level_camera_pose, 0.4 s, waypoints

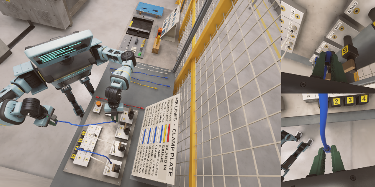R -436 858 277, 13 99 -3, -7 -2 -100, 15. L -71 857 306, 5 90 -43, 99 0 10, 15. Base. Camera 1062, 10 85 52, 99 -11 0
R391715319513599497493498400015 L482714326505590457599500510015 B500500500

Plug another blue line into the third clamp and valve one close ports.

R391721314522598496489499401000 L480725304530582451585500552000
